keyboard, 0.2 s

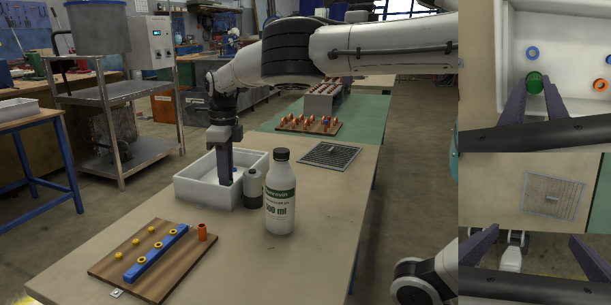R 346 135 889, 0 100 0, 54 0 84, 128. L -24 369 709, 0 100 0, 26 0 97, 28. Base. Camera 409, -2 37 93, 100 5 0

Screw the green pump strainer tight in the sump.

L> a1 e23 x3
